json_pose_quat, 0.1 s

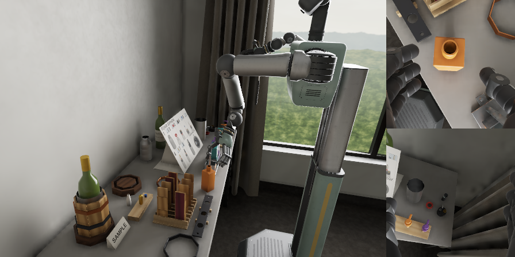R 379 -525 1372, 86 -9 -50, 14 -90 41, 126, tips 0 -75 145, 23 74 147, 0 74 147, -23 74 147. L 444 146 940, 33 48 -81, 82 -57 -1, 70, tips 0 44 145, 23 -44 147, 0 -43 146, -23 -44 147. Base. Camera 299 1258 1533, 21 -91 -36, -97 -24 3
{"right": {"position": [0.379, -0.525, 1.372], "rotation": [0.146, 0.849, 0.167, 0.479], "gripper": 0.126, "thumb": [0.000, -0.075, 0.145], "index": [0.023, 0.074, 0.147], "middle": [0.000, 0.074, 0.147], "ring": [-0.023, 0.074, 0.147]}, "left": {"position": [0.444, 0.146, 0.940], "rotation": [0.144, -0.844, -0.440, -0.270], "gripper": 0.070, "thumb": [0.000, 0.044, 0.145], "index": [0.023, -0.044, 0.147], "middle": [0.000, -0.043, 0.146], "ring": [-0.023, -0.044, 0.147]}, "base": [0.000, 0.000, 0.000]}

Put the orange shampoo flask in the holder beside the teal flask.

{"right": {"rotation": [0.146, 0.850, 0.167, 0.478]}, "left": {"position": [0.452, 0.159, 0.910], "rotation": [0.142, -0.845, -0.441, -0.267], "gripper": 0.062, "thumb": [0.000, 0.039, 0.145], "index": [0.023, -0.039, 0.147], "middle": [0.000, -0.038, 0.146], "ring": [-0.023, -0.039, 0.147]}}
